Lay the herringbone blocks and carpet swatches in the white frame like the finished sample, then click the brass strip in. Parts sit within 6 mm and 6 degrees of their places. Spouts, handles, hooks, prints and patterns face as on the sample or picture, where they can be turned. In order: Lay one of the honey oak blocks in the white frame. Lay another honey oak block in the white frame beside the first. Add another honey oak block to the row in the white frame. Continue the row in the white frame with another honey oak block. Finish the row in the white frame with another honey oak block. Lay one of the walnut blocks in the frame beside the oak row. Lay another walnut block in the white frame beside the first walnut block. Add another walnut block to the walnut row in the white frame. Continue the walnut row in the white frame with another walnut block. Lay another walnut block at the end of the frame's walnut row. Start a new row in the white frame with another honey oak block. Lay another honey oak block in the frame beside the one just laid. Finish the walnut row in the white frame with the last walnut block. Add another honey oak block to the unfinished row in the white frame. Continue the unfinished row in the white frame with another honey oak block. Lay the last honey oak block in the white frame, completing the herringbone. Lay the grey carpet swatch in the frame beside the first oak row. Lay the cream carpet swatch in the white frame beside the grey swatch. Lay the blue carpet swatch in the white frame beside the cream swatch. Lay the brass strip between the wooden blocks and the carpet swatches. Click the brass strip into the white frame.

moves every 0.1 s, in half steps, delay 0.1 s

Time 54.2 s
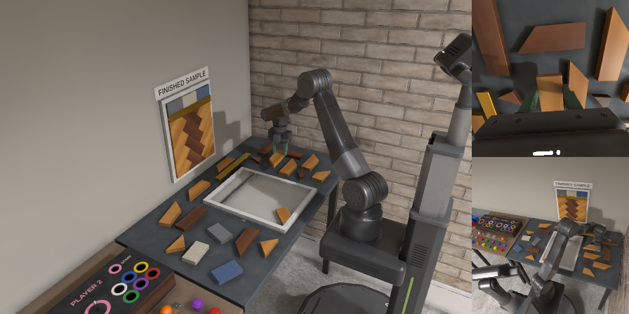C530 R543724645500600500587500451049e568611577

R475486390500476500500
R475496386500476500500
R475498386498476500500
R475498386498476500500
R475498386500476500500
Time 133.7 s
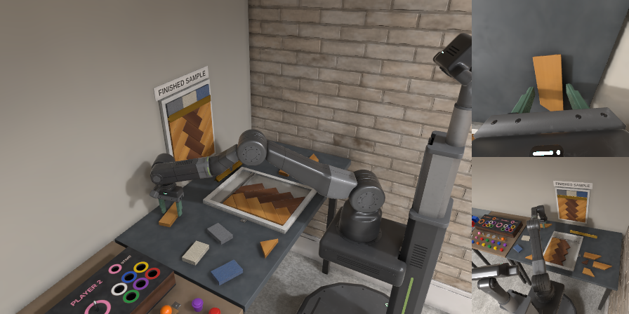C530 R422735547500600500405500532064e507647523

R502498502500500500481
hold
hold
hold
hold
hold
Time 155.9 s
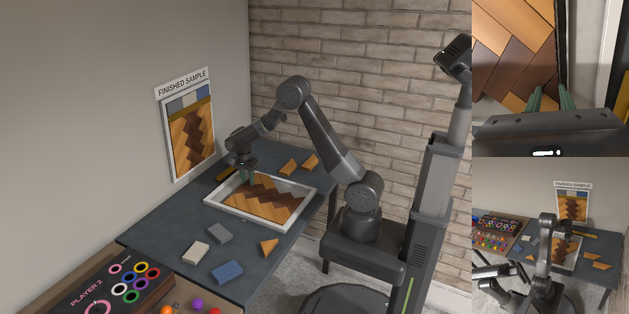C530 R502732593510599493416512554034e545609550

hold
hold
hold
hold
hold
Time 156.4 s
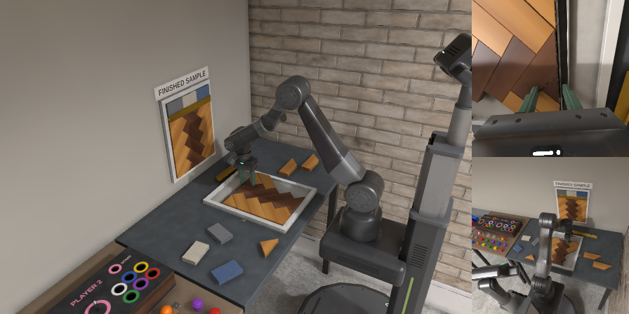C530 R502732593511599493416513554049e545609550

hold
R500480500
R502462502500500500515
R518462512502500502500
R535474524503500504500
R556480539505500507500
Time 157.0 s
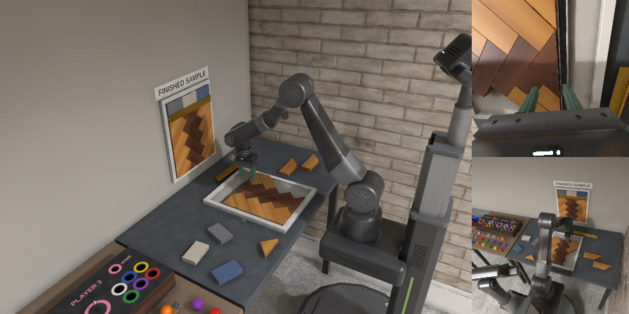C530 R504726594510599494416512554049e548607549

R576484553505502509500
R587490559507502509500
R589496561507500509500
R587498561505500507500
R587500561
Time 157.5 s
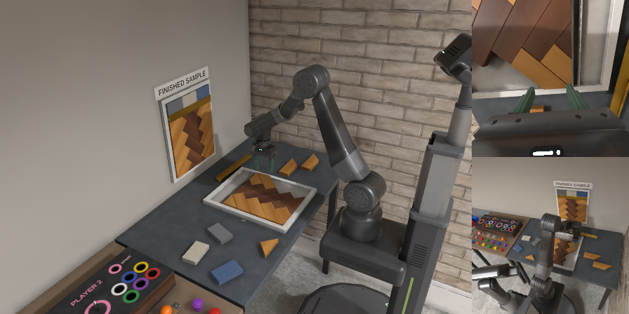C530 R524723608502600499416502554064e562601554

R587506561
R587512559
R580518554502502500500
R567522546
R542520529
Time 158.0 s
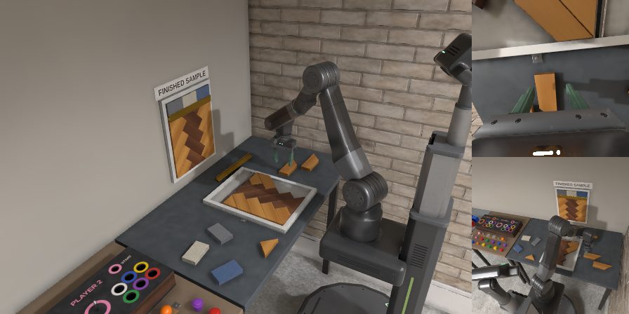C530 R547725625500600499417500555064e571601564

R522514513
R508508503
hold
R500500498
hold
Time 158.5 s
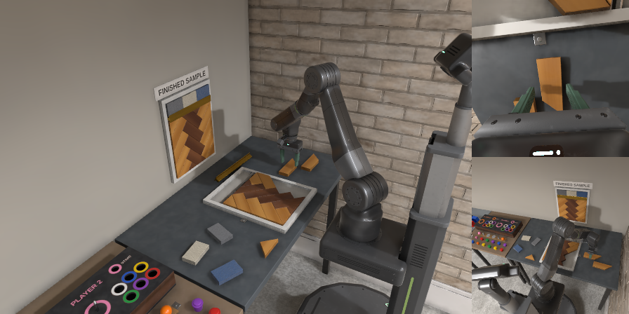C530 R553729630500600500417500555064e572604569

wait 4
R499498496
hold
hold
hold
R502510498
R502520500500498500500
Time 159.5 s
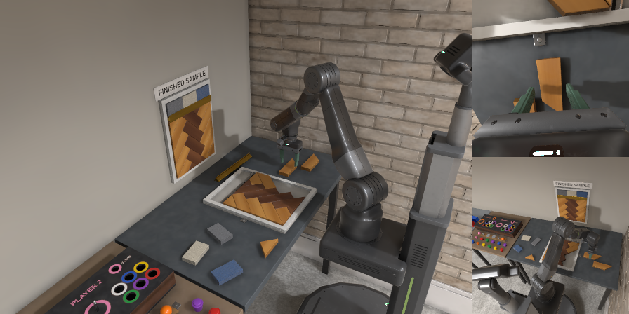C530 R553729630500600500417500555064e572604569

R500522500
R500518498
R502510498
R502502498
hold
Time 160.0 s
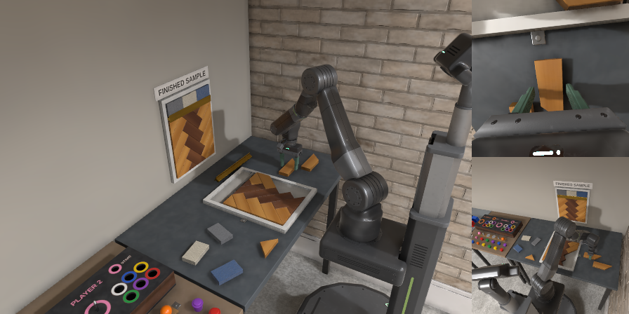C530 R553735630500600500416500555064e571606571

R500498498500500500481
hold
hold
hold
hold
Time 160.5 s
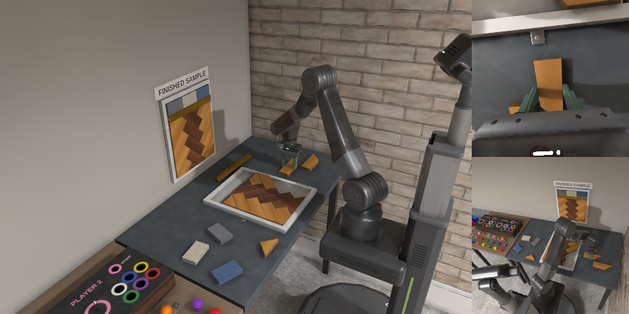C530 R553735630500600500416500555049e571606572

hold
R502498498500500500495
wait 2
R500474498
R499452494
R495446476500490500500
R486452453500476500500
R476462425500460500500
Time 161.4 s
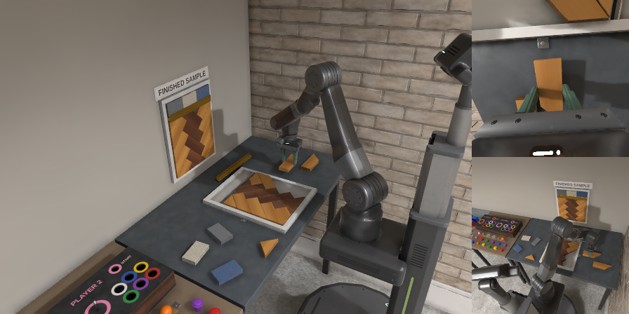C530 R552725627500600500413500550049e573602566

R468474399500446500500
R465490388500440500500
R463504386500438500500
R466512396498442500500
R472514411498452502500
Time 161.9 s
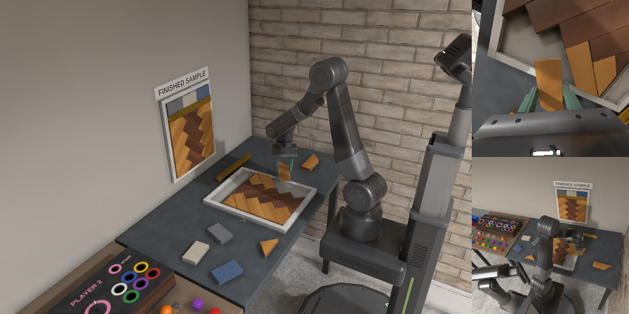C530 R543722599501600500400501499049e573594548

R482514442498470502500
R492510471500484500500
R499506490
R500502498
hold
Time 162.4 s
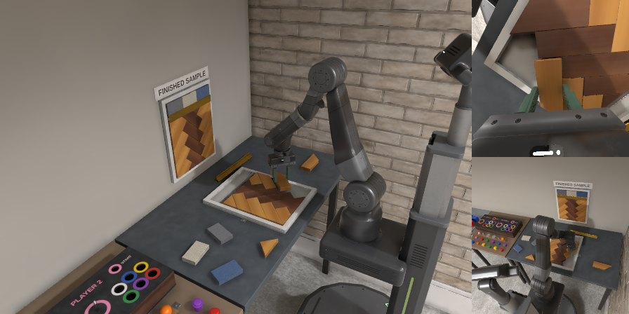C530 R539725588501600500402501478049e571593542

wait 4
R502500500
hold
hold
R500498500
hold
R500500500
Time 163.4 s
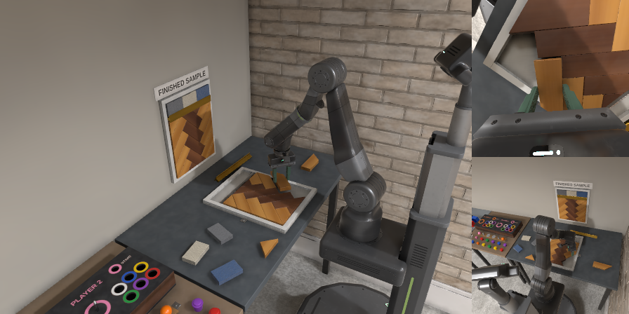C530 R539725588501600500402501478049e571593543

R500506500
R500510502
R502512500
R499510496
R497506492
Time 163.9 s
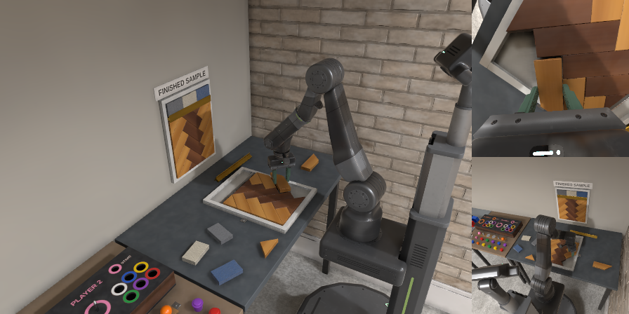C530 R539728589501600500402501478049e569594544

R497504492
R499508496
R502512500499500506500
R502512500496500517500
R504508497496500519515
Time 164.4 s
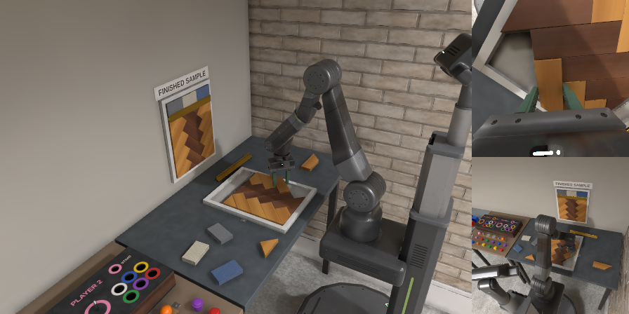C530 R539731588497600499402497478049e568595545

hold
hold
R500498500
hold
hold
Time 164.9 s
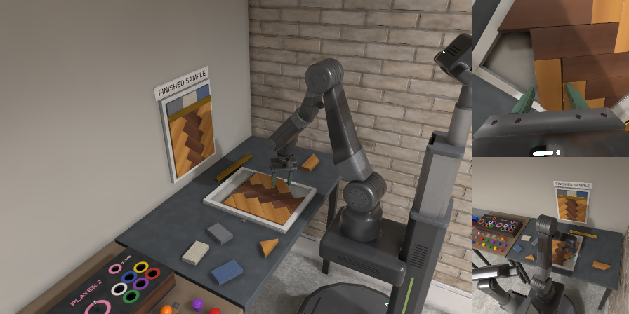C530 R539732588491600498403490478064e569594546

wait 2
R500480498
R502462502
R516462514500506498500
R531474532499516496500
R546482556501526494500
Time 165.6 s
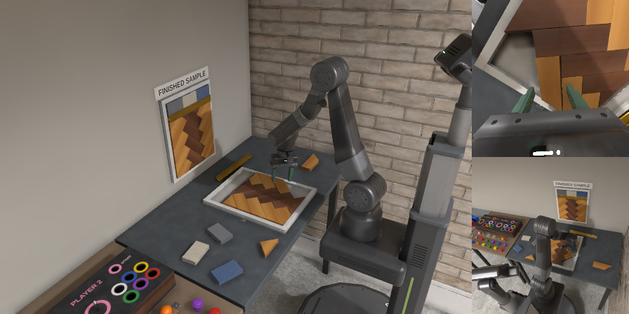C530 R540726589491600498402491480064e574592544

R562486574501534492500
R572492583501538490500
R572496587501540490500
R574498589499540494500
R574500589499540496500
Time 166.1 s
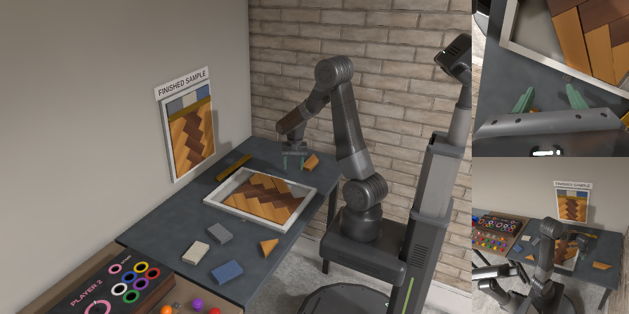C530 R557722610498600500401498512064e579594553

R574506587501540496500
R572514585502540498500
R567520578502536500500
R555522565502530500500
R536520542500520500500
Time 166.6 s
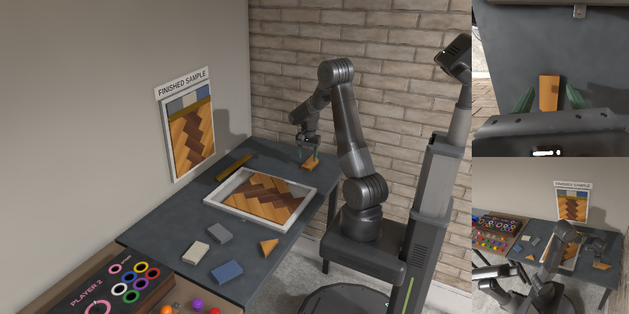C530 R577725634500600500412500548064e585600569

R519516520500510500500
R507508505
R500504500
hold
hold
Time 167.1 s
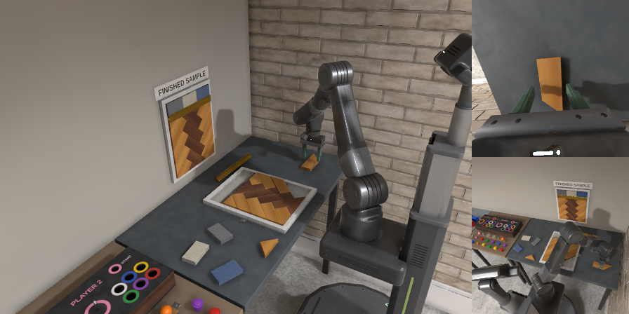C530 R582729640500600499417500556064e586604576

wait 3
R499496496
hold
R499498496
hold
hold
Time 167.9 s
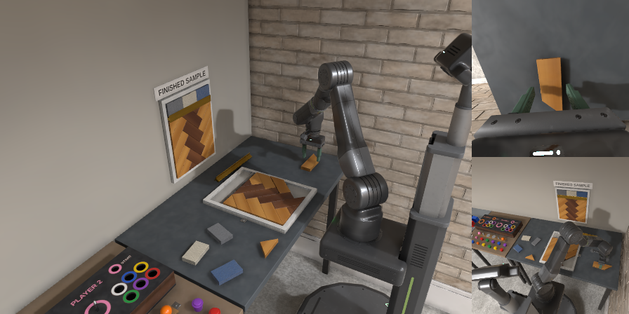C530 R582729640500600500417500556064e586604575

R500510500
R500522500
R500524500
R500518498
R499510496
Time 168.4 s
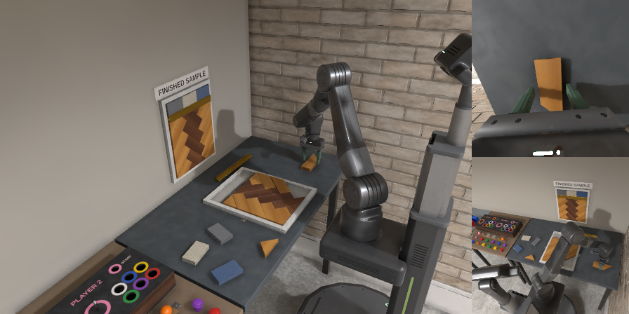C530 R582734640500600500417500556064e585606578

hold
hold
R502498498500502500481
hold
hold
hold
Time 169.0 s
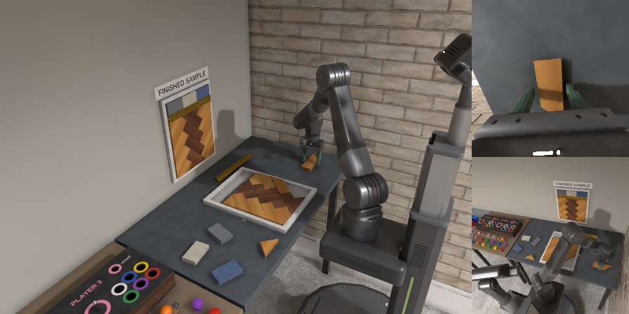C530 R582735640500600500418500557064e585607579

hold
hold
hold
R500498498502500500495
hold
hold
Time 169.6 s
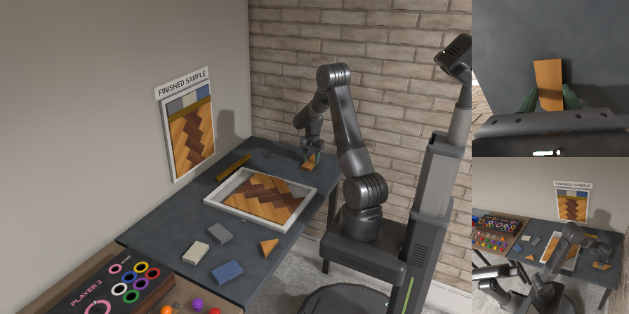C530 R582735640500600500418500557049e585606579

R500474498500500500500
R499452496500498500500
R493446479500492500500
R482452458500486500500
R471462431500476500500
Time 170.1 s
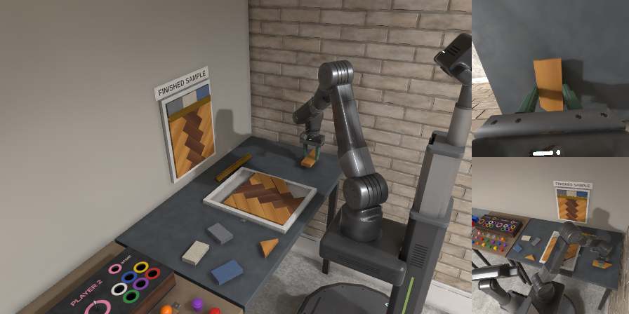C530 R581727638500600500416500555049e586602573

R462474410500466500500
R456486399500462500500
R454494395500460500500
R454498393498460500500
R456500393498460500500
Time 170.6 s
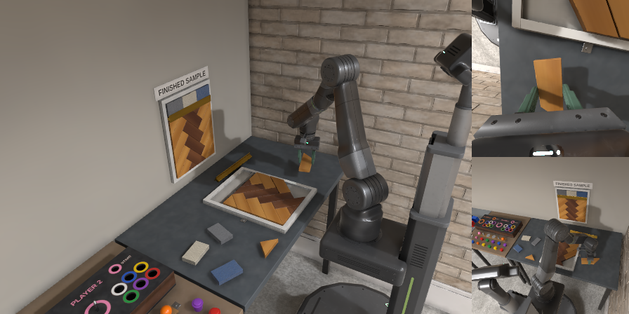C530 R570721615501600501403500526049e584593554

R454504393500460500500
R454508395500462502500
R459512407498464502500
R465514422498470500500
R477514449498480500500
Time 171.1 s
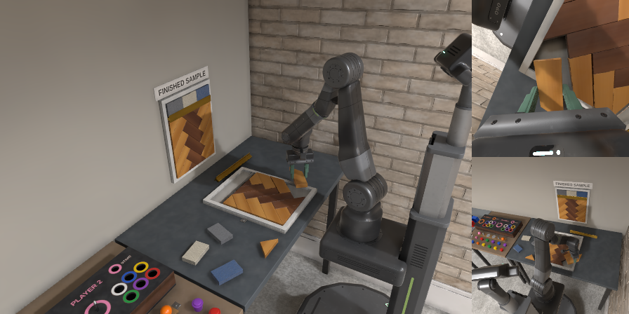C530 R558723586500600501401500489049e582588539

R488510473498490500500
R497506490
hold
R500500500
R500500500
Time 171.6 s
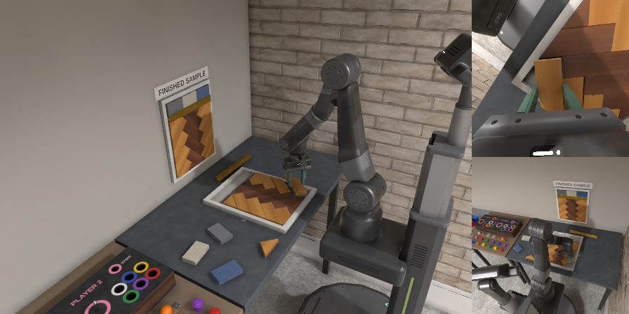C530 R555725579501600500402500479049e580588536

hold
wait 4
R500500500
hold
hold
hold
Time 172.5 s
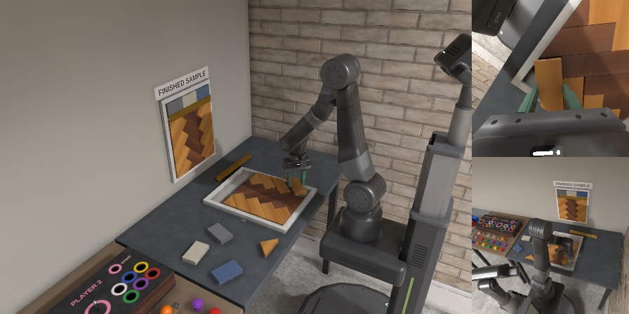C530 R554726579501600500402500479049e580589537

R502504500502500502500
R500508502
R500512502
R500512500
R496508497
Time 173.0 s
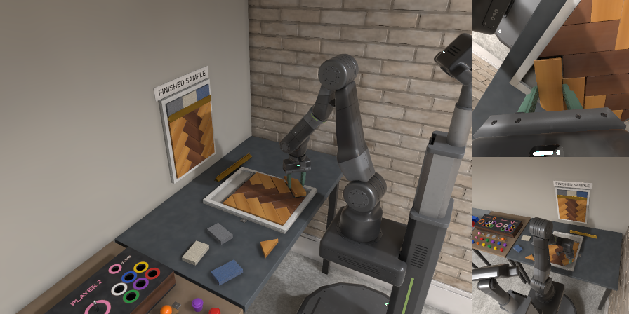C530 R554728579500600500402500479049e578589538

R493506495
R495508495
R499510496500500502500
R502512498498500512500
R504510497495500521515
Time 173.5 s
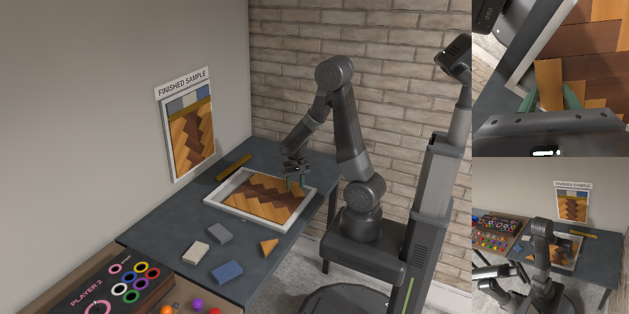C530 R553731578498600500402498479049e576590539

R504504499
R502500500499500504500
hold
hold
hold
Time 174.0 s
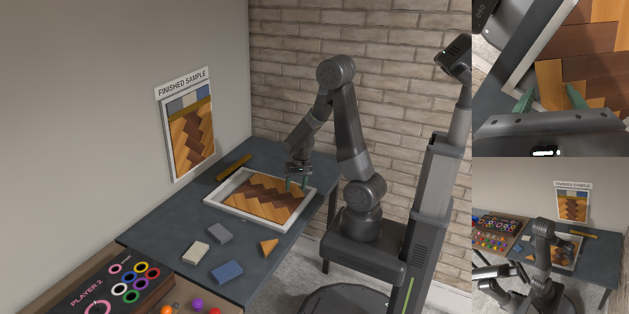C530 R554732578490599498403489479064e577590541

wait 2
R502480498
R499462496
R493462481502504500500
R483474460502510498500
R471482433499518494500
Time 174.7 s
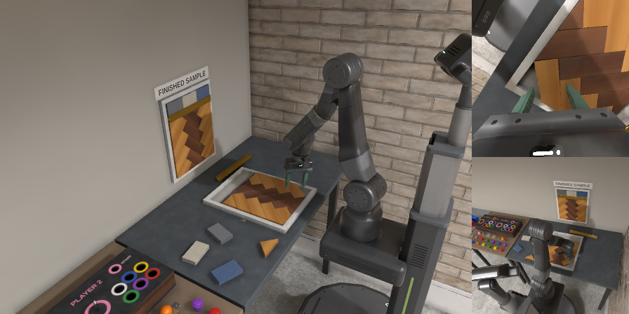C530 R553726577490599499402490481064e582588536

R460486412499524492500
R457490401501526494500
R454496397499528494500
R454500397497528492500
R454502397497528492500
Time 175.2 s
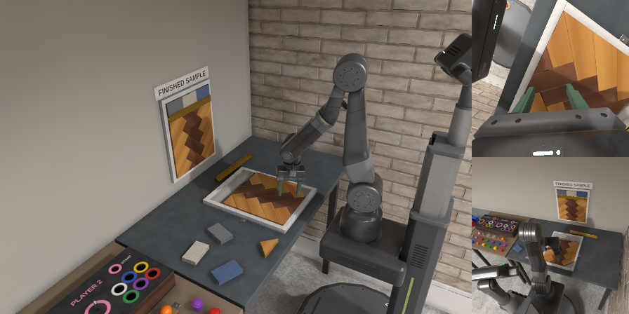C530 R542722553496600501400496502064e584586522

R454500397497528496500
R454500397498528498500
R454500395498528498500
R452502395498528500500
R452506397498530502500
